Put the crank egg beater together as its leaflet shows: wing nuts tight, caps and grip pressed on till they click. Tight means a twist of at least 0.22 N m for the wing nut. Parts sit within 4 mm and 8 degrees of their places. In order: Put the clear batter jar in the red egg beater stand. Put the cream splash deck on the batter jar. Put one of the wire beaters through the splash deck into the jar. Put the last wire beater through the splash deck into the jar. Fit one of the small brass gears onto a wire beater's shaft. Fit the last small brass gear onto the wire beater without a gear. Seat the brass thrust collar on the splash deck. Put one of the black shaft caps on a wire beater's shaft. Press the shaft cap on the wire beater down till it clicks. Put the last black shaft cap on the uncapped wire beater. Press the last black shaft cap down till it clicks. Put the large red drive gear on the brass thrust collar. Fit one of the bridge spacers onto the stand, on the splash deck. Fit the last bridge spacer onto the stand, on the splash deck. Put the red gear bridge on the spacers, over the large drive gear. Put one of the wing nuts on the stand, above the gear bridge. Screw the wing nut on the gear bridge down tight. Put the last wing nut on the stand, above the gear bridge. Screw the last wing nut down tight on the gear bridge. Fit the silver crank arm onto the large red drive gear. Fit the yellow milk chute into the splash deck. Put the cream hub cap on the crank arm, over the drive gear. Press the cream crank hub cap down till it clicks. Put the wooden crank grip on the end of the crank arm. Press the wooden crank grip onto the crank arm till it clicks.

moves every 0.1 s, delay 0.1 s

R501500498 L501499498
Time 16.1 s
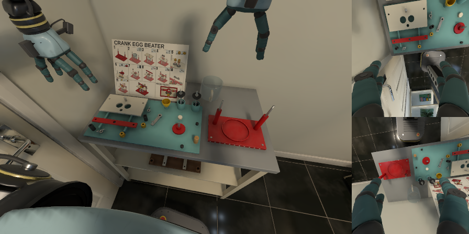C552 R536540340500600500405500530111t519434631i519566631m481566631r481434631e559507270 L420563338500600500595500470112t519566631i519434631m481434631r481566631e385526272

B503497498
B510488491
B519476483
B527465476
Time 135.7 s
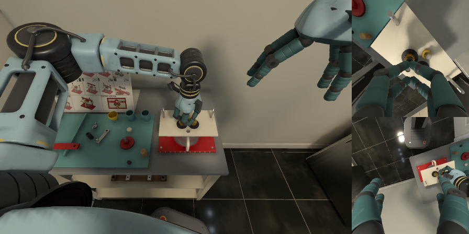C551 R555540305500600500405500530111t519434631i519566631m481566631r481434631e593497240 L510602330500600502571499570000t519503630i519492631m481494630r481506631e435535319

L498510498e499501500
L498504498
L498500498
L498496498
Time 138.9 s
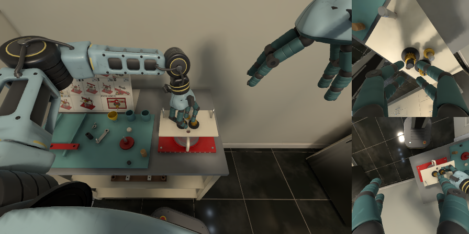C552 R554540305500600500405500530111t519434631i519566631m481566631r481434631e593497240 L509603329517597484571499570022t519519631i519481631m481480631r481520631e426540317

Lt500495500i500505500m500504500r500496500
Lt500495500i500505500m500504500r500496500
Lt500499500i500499500m500504500
Li500499500m500504501r500496501
Lm500504500r500496500
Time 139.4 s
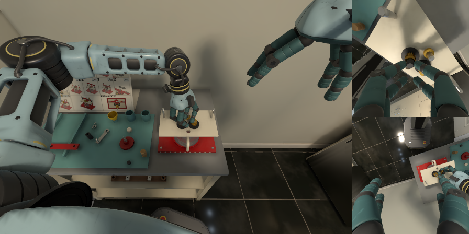C552 R554540305500600500405500530111t519434631i519566631m481566631r481434631e593497240 L509603329517597484571499570013t519514632i519484632m481487631r481514631e426540317

Lt500495499i500507498m500503499r500497499
Lt500493498i500510497m500504498r500496498
L500499499m500504498
L500497499t500494498
L500495499
hold
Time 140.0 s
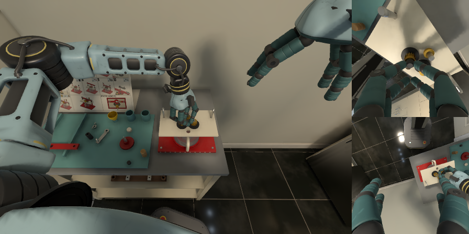C552 R554540305500600500405500530111t519434631i519566631m481566631r481434631e593497239 L509603329517597484571499570011t519513631i519485631m481492629r481509629e426540317

hold
hold
hold
hold
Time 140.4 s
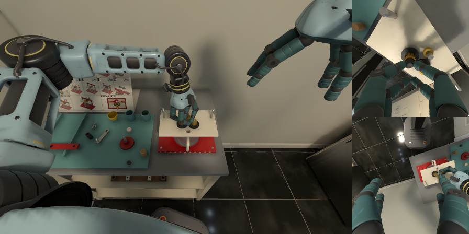C552 R554540305500600500405500530111t519434631i519566631m481566631r481434631e593497239 L509602329517597484571499570011t519513631i519485631m481493629r481508629e426540317

hold
L500494499
L500490499
hold
L499494499
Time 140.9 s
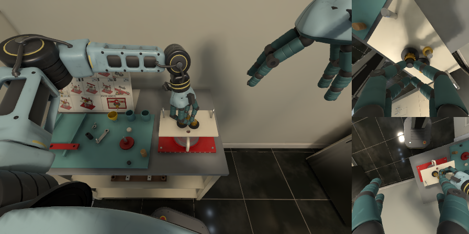C552 R554540305500600500405500530111t519434631i519566631m481566631r481434631e593497239 L509601329517597484571499570011t519513631i519485631m481493629r481508629e426539317

hold
L500498499
hold
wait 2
L500500499
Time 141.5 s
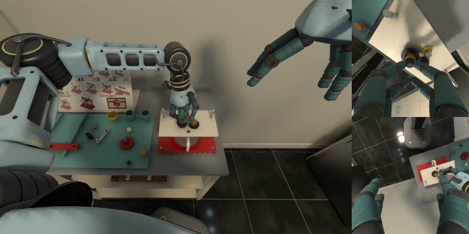C552 R554540305500600500405500530111t519434631i519566631m481566631r481434631e593497239 L509600329517597484571499570011t519513631i519485631m481493629r481508629e426539317

L500502499
L500504499
L500506499
L500506499
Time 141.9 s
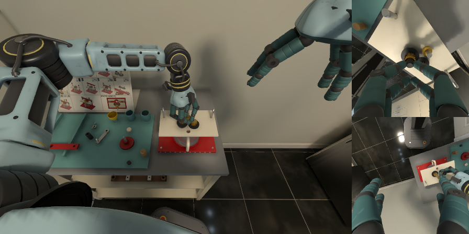C552 R554540305500600500405500530111t519434631i519566631m481566631r481434631e593497239 L509601329517597484571499570011t519513631i519485631m481493629r481508629e427539317

L500506499
hold
hold
hold
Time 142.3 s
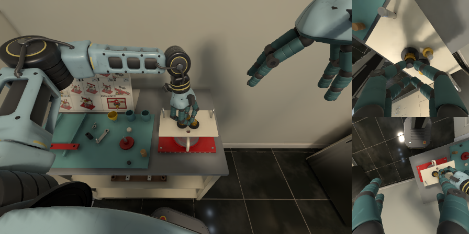C552 R554540305500600500405500530111t519434631i519566631m481566631r481434631e593497239 L509602329517597484571499570011t519513631i519485631m481493629r481508629e427540317

hold
L500500499t500496499i500507498
Lt500499500i500502500
Lt500501500i500499500m500499500r500501500
L500499499t500503500i500497500m500496500r500504500
Lt500505499i500495499m500494500r500506500
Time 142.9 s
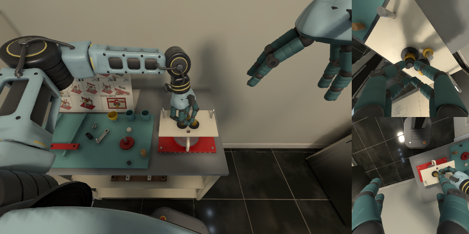C552 R554540305500600500405500530111t519434631i519566631m481566631r481434631e593497239 L509603329517597484571499570013t519514632i519484632m481493629r481508629e427540317

Lt500507499i500493499m500490501r500509501
Lt500505499i500497499m500491501r500508501
Lt500502500m500493501r500506501
Li500501500m500496501
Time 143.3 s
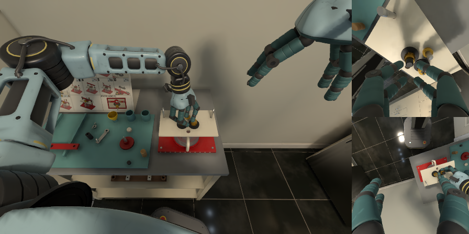C551 R554540305500600500405500530111t519434631i519566631m481566631r481434631e593497240 L509603329517597484571499570025t519520631i519478631m481484630r481516630e427540317

L499499499i500501500r500502501
L500498499501500500500
L500495498505500504500
L501492497509500509500
L502491496512500513500m500499500
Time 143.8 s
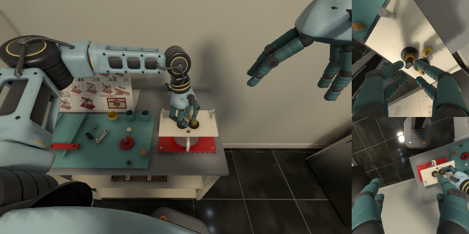C552 R554540305500600500405500530111t519434631i519566631m481566631r481434631e593497239 L509602329516598486571499570024t519520631i519479631m481481631r481520631e427540317

L502492496513499514500
L502495497510499511500
L501497498
hold
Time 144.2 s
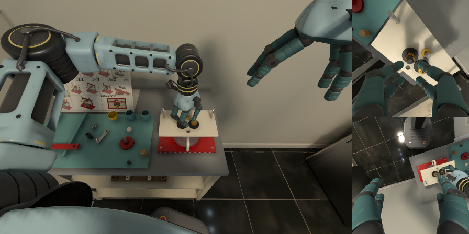C551 R554540305500600500405500530111t519434631i519566631m481566631r481434631e593497240 L510600329503600498571500571024t519520631i519479631m481480631r481520631e433535318

hold
hold
hold
Lt500495500i500504500m500504500r500495500
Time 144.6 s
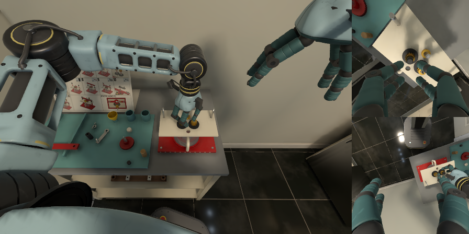C552 R554540305500600500405500530111t519434631i519566631m481566631r481434631e593497240 L510600329500600500571500571024t519520631i519479631m481480631r481520631e435534318

hold
Lt500495500i500504500m500504500r500495500
Lt500495500i500504500m500504500r500495500
Lt500495500i500504500m500504500r500495500
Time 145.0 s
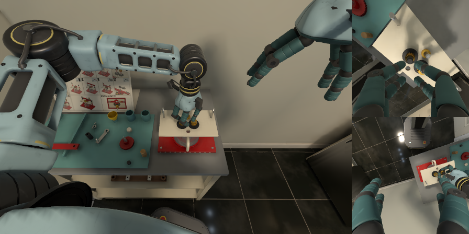C551 R554540305500600500405500530111t519434631i519566631m481566631r481434631e593497240 L510600329500600500571500571015t519515631i519483631m481484631r481515631e434534318

Lt500495500i500504500m500504500r500495500
Lt500495500i500504500m500504500r500495500
Lt500495500i500504500m500504500r500495500
Lt500495500i500504500m500504500r500495500
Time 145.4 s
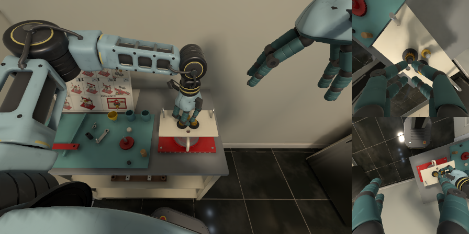C551 R554540305500600500405500530111t519434631i519566631m481566631r481434631e593497240 L510600329500600500571500571005t519509631i519488631m481488631r481510631e434534318

Lt500496500i500504500m500504500r500495500
L499500499i500504500m500504500
L499504499500501500500i500505500m500504500
L499509498i500501500m500503500
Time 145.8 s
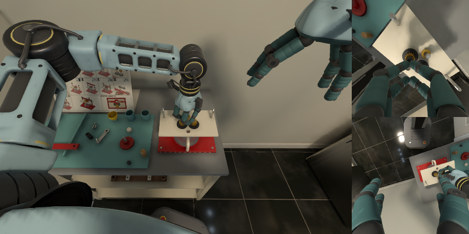C552 R554540305500600500405500530111t519434631i519566631m481566631r481434631e593497240 L510600329500600500571500571000t519505631i519491631m481491631r481506632e434534318

L499512498t500491495i500512494m500512494r500486493
L500512498t500495498i500505497m500505497r500493497
L499511499t500493497i500509496m500508496r500490495
L499512499r500491496
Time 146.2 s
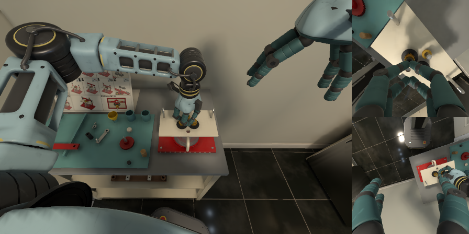C551 R554540305500600500405500530111t519434631i519566631m481566631r481434631e593497240 L510602329500600501571499570000t519504631i519491631m481492631r481505631e435535318

L499512499
L499511499
L499505499
L499499499
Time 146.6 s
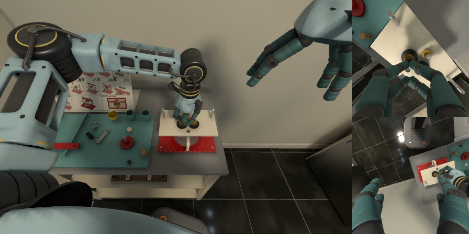C551 R555540305500600500405500530111t519434631i519566631m481566631r481434631e593497241 L510602330499600502571499570000t519504631i519491631m481492631r481504631e435535319

L499495499
L499493499e497494498
L499493498e499495499
Li500510496m500509496r500491495
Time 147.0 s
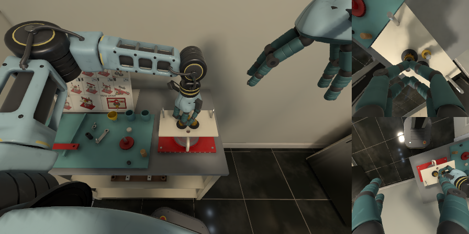C552 R555540305500600500405500530111t519434631i519566631m481566631r481434631e593497239 L509601329500600500571500570000t519503631i519491631m481492631r481504631e435534318

L500496498t500494497i500511496m500510496r500489495
Lt500493497i500512495m500511495r500488494
Lt500492496i500513494m500513494r500487493
Lt500491496i500514493m500514493r500486493
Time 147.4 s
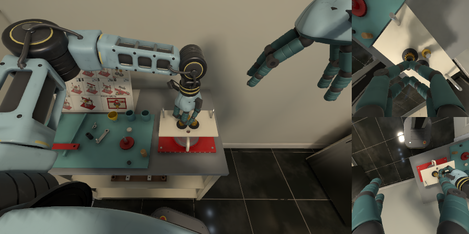C551 R555540305500600500405500530111t519434631i519566631m481566631r481434631e593497240 L510600329500600500571500570000t519503631i519492631m481492631r481504631e435534318

Li500515493
Lt500497497i500508495m500508495r500493495
Lt500509500i500496499m500496499r500507499
Lt500517500i500488500m500487500r500516500
Lt500516501i500487501m500486501r500516501
Lm500489501
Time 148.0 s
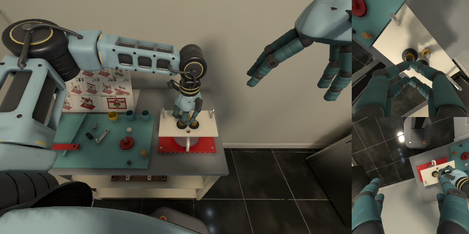C551 R554540305500600500405500530111t519434631i519566631m481566631r481434631e593497240 L510600329500600500571500570005t519511630i519489630m481490630r481509630e435534318

hold
Lt500501500m500499500r500502500
L499500499499500498500t500499500i500501500
L498501501492500490500i500501500r500499500
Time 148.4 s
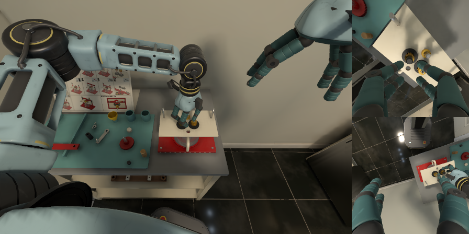C552 R554541305500600500405500530111t519434631i519566631m481566631r481434631e593497240 L510600329500600500571500570025t519521631i519479631m481479631r481521631e435534318

L497503502484500483500
L497507503485500484500
L497511502490500489500
hold
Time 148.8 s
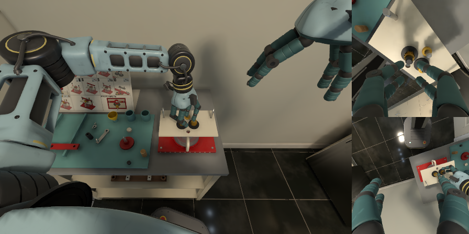C551 R554541305500600500405500530111t519434631i519566631m481566631r481434631e593497240 L509601329512599488571499570023t519520631i519480631m481479631r481520631e428538318

hold
L501502498
hold
hold
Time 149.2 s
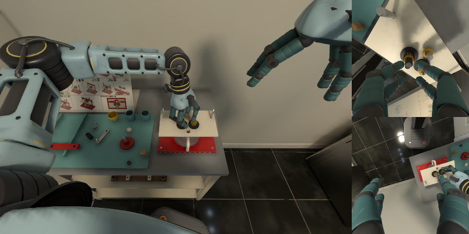C551 R554541305500600500405500530111t519434631i519566631m481566631r481434631e593497240 L509603329517597485571499570023t519520631i519480631m481479631r481520631e426540317

L499500499
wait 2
Lt500495500i500505500m500504500r500495500
hold
Lt500495500i500505500m500504500r500495500
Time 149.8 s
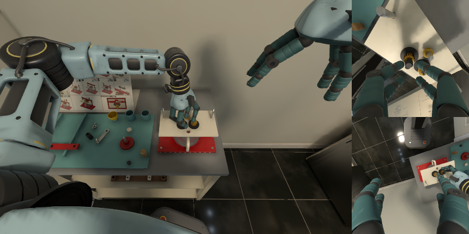C552 R554541305500600500405500530111t519434631i519566631m481566631r481434631e593497239 L509603329517597485571499570023t519520631i519480631m481479631r481520631e427541317

Lt500495500i500499500m500504500r500495500
Lt500495500i500499500m500504500r500495500
Lt500498500m500504500
Lt500501500m500504500r500497500
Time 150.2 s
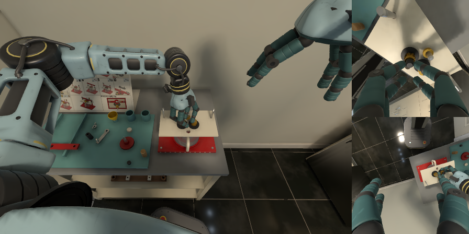C552 R555541305500600500405500530111t519434631i519566631m481566631r481434631e593497240 L509603329517597485571499570014t519513631i519483631m481485631r481513631e427541317

Lt500498499i500503499m500501500r500498499
Lt500494498i500508497m500505498r500494497
hold
L500498499
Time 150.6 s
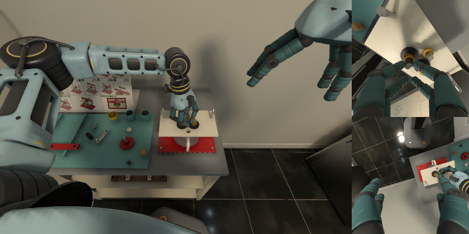C552 R554541305500600500405500530111t519434631i519566631m481566631r481434631e593497240 L509603329517597485571499570012t519511631i519483631m481489630r481508630e427541317

L500496499
L500495499
Lr500499500
hold
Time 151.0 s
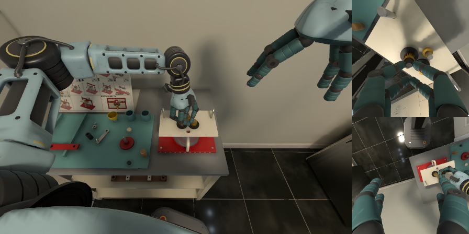C552 R554541305500600500405500530111t519434631i519566631m481566631r481434631e593497239 L509602329517597484571499570011t519511631i519483631m481491629r481506629e427540317

hold
hold
hold
L500494499
L500490499
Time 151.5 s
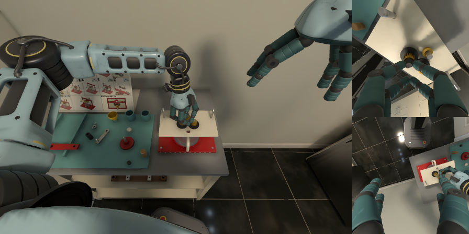C552 R554541305500600500405500530111t519434631i519566631m481566631r481434631e593497239 L509602329517597484571499570011t519511631i519483631m481491629r481506629e427540317

L500490499
hold
hold
hold
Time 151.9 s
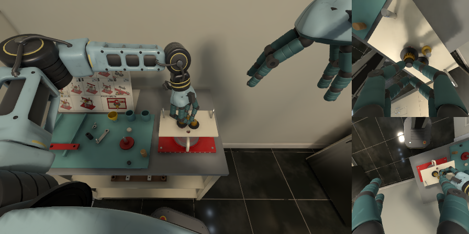C552 R554541305500600500405500530111t519434631i519566631m481566631r481434631e593497240 L509600329517597485571499570011t519511631i519483631m481491629r481506629e426539317

hold
L500500498501500500500
L501501498502500501500
L501503498
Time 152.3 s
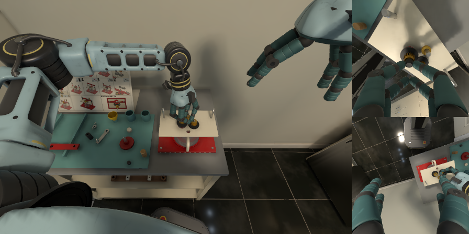C552 R554541305500600500405500530111t519434631i519566631m481566631r481434631e593497239 L509600329517597485571499570011t519511631i519483631m481491629r481506629e426539317

L501504499
L500505499
L500506499
hold
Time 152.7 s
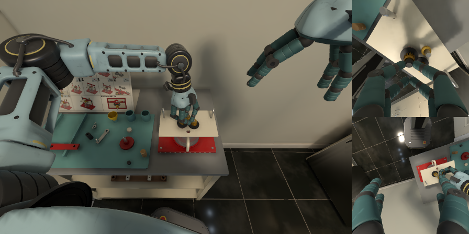C552 R554541305500600500405500530111t519434631i519566631m481566631r481434631e593497240 L510601329516598486571498570011t519511631i519483631m481491629r481506629e427539317

hold
hold
hold
Lt500497499i500505499
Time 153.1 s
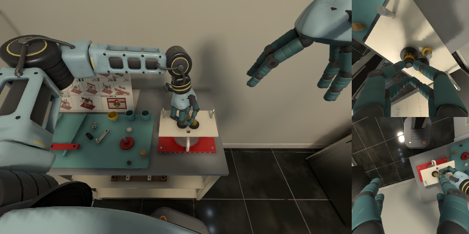C552 R554541305500600500405500530111t519434631i519566631m481566631r481434631e593497239 L510602329516598486571498570011t519511631i519483631m481491629r481506629e427540317

Lt500499500i500502500m500501500
Lt500501500i500499500m500499500r500501500
Lt500503500i500497500m500496500r500504500
Lt500505499i500495499m500494500r500506500
Lt500508500i500493500m500492501r500511501
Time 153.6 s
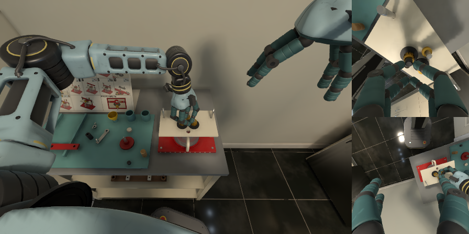C552 R554541305500600500405500530111t519434631i519566631m481566631r481434631e593497239 L510602329516598486571498570014t519512631i519482631m481490629r481507629e427540317

Lt500506500i500498500m500493501r500510502
Li500501500m500495501r500508502
Li500503500m500496501r500505501
hold
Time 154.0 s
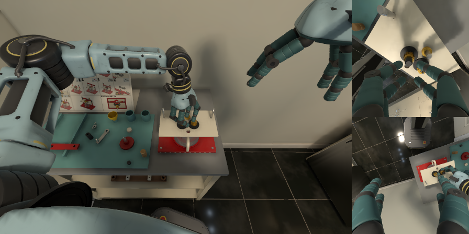C552 R554541305500600500405500530111t519434631i519566631m481566631r481434631e593497240 L510602329516598486571498570026t519520631i519478631m481482630r481517630e427540318

L500498499
L500495498504499504500
L500493497508499509500
L501493496511500513500
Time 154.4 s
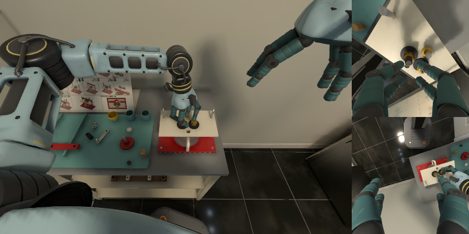C552 R554541305500600500405500530111t519434631i519566631m481566631r481434631e593497239 L510602329516598487571498570024t519520631i519480631m481480631r481520631e428539317

L501494495512500514500
L501495496509500510500
hold
hold
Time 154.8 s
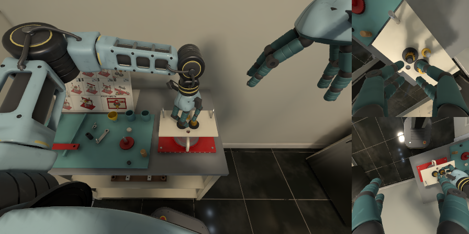C551 R554541305500600500405500530111t519434631i519566631m481566631r481434631e593497240 L510600328502600499571500570024t519520631i519480631m481480631r481520631e433535318

L499500499501500501500
hold
hold
Lt500495500i500505500m500504500r500496500
hold
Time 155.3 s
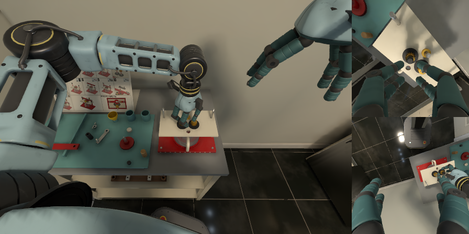C552 R554541305500600500405500530111t519434631i519566631m481566631r481434631e593497240 L510600328500600500571500570024t519520631i519480631m481480631r481520631e435534318

Lt500495500i500505500m500504500r500496500
Lt500495500i500505500m500504500r500496500
Lt500495500i500505500m500504500r500496500
Lt500495500i500505500m500504500r500496500
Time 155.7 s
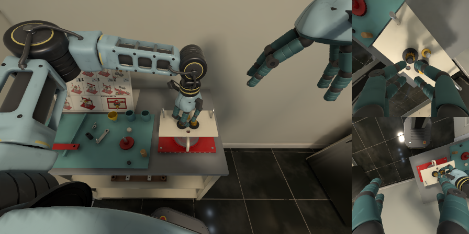C551 R554541305500600500405500530111t519434631i519566631m481566631r481434631e593497240 L510600328500600500571500570013t519514631i519485631m481484631r481516631e434534318

Lt500495500i500505500m500504500r500496500
Lt500495500i500505500m500504500r500496500
Lt500495500i500505500m500504500r500496500
Lt500496500i500505500m500504500r500496500
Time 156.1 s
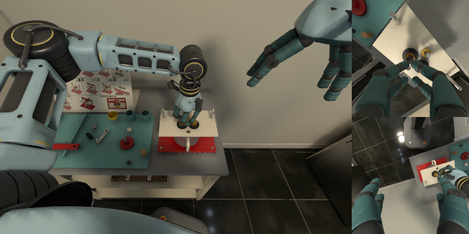C551 R554541305500600500405500530111t519434631i519566631m481566631r481434631e593497240 L510600328500600500571500570001t519508631i519491631m481489631r481511631e434534318

Lm500504500r500496500
L500504499m500504500r500496500
L500509499t500497498i500504498m500502499r500498499
L500513499500500501500t500495498i500508497m500504498r500496498
L500513499m500504498r500496498
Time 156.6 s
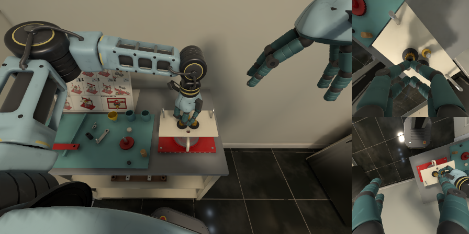C551 R554541305500600500405500530111t519434631i519566631m481566631r481434631e593497240 L510601328500600500571500570000t519506632i519493632m481493631r481507631e435535318

L500512499t500493498i500511496m500507497r500493497
L499514499t500492497m500507497
hold
L499513500
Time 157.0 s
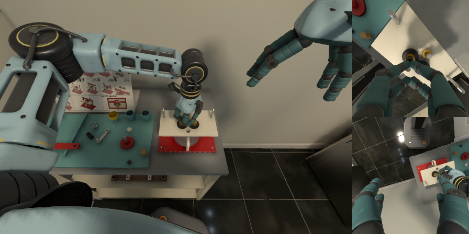C551 R555541305500600500405500530111t519434631i519566631m481566631r481434631e593497241 L510602329499600502571500570000t519506631i519493632m481494630r481506630e436535319

L499506500e500501500
L499499500e498498499
L499495500498500498500e495496498
L499493499
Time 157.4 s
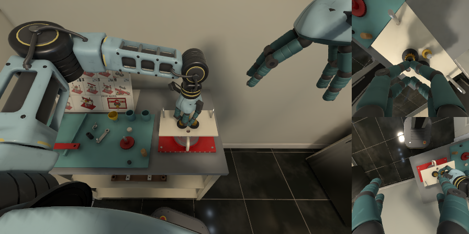C551 R555541305500600500405500530111t519434631i519566631m481566631r481434631e593497241 L510602329498600501571500570000t519505631i519493632m481494630r481506630e436534319

L499493498
L499494497t500494497i500511495m500507497r500493497
Lt500493497i500512494m500508496r500492496
Lt500492496i500514493m500510495r500490495
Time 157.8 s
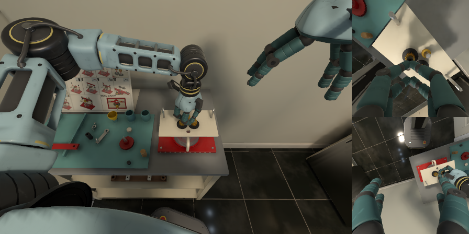C552 R554540305500600500405500530111t519434631i519566631m481566631r481434631e593497239 L510600328500600500571500570000t519504631i519493632m481494630r481506630e435533317

Lt500491496i500515493m500511495r500489495
Lt500490495i500516492m500512494r500488494
hold
Lt500496497i500509495m500506497r500494497
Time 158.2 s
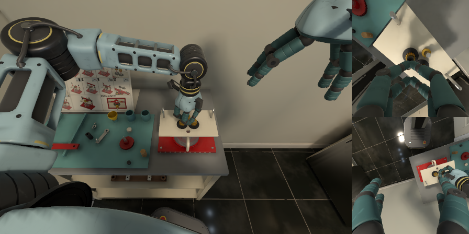C552 R555540305500600500405500530111t519434631i519566631m481566631r481434631e593497240 L510600328500600500571500570000t519504631i519493632m481494630r481506630e435533318

Lt500508499i500496498m500494500r500506500
Lt500516500i500486499m500486501r500514501
Lt500515500i500485500m500486501r500515501
Lt500510501i500488501r500511501
Li500495500
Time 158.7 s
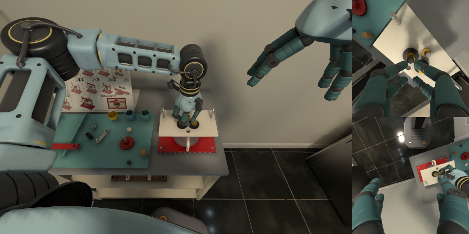C551 R554540305500600500405500530111t519434631i519566631m481566631r481434631e593497240 L510600328500600500571500570016t519517631i519484631m481484631r481516631e435533318

hold
L500500500499500498500
L499500502492500491500t500499500r500499500
L498501503486500484500
